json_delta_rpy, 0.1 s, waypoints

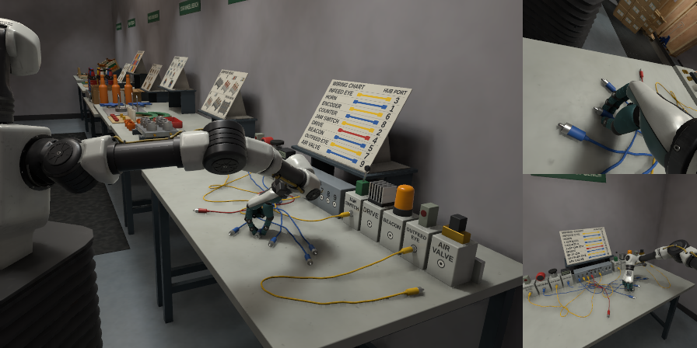R 400 -526 15, 0 0 -100, 8 100 0, 10, tips 15 33 124, 24 57 126, 6 58 125, -10 40 64, -21 40 58. Base. Camera -662 -780 522, 93 22 -29, 24 -97 3

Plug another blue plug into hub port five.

{"arm": {"position": {"x": 0.4, "y": 0.5, "z": 8.5}, "rotation": {"roll": 0.2, "pitch": 0.0, "yaw": 0.1}, "grip": 0.00, "thumb": {"thumb_x": 2.2, "thumb_y": 22.1, "thumb_z": -7.8}, "index": {"index_x": -2.0, "index_y": -12.0, "index_z": -4.0}, "middle": {"middle_x": -0.4, "middle_y": -8.1, "middle_z": -4.4}, "ring": {"ring_x": 0.0, "ring_y": -0.1, "ring_z": -4.7}, "little": {"little_x": 0.9, "little_y": 1.0, "little_z": -2.7}}, "base": {"forward": 0.1, "left": -0.1, "turn_left": 0.0}}
